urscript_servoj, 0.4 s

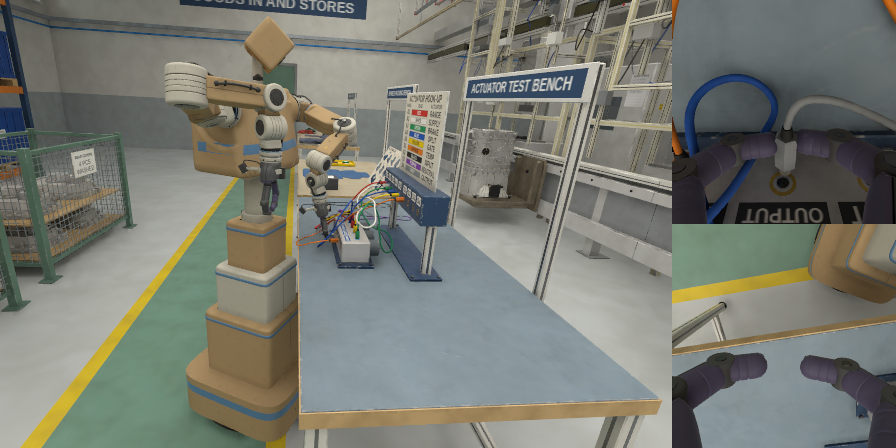R joints 114 61 -110 128 -84 10 49, 298 -363 240, -1 0 -100, -29 96 0, 22, tips 0 -20 130, 0 19 131. L joints 79 -13 -122 90 -68 -19 136, 292 52 35, 17 9 -98, -51 86 -1, 10, tips 0 15 131, 0 -11 128. Torso joints 593. Base. Camera 842 -1214 550, -35 88 -32, 92 39 5
servoj([1.9881, 1.0637, -1.9205, 2.2351, -1.4654, 0.1669, 0.8483]) # right
rq_move(210) # right
set_thumb([0.000, -0.020, 0.130]) # right
set_index([0.000, 0.019, 0.131]) # right
servoj([1.3745, -0.2325, -2.1290, 1.5659, -1.1953, -0.3403, 2.3705]) # left
rq_move(235) # left
set_thumb([0.000, 0.015, 0.131]) # left
set_index([0.000, -0.011, 0.128]) # left
set_torso([0.593])
set_base([0.000, 0.000, 0.0000])

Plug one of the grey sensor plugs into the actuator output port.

servoj([1.3809, -0.2368, -2.1255, 1.5480, -1.2128, -0.3415, 2.3920]) # left
rq_move(255) # left
set_thumb([0.000, 0.008, 0.126]) # left
set_index([0.000, -0.003, 0.125]) # left
set_base([0.000, 0.000, 0.0001])
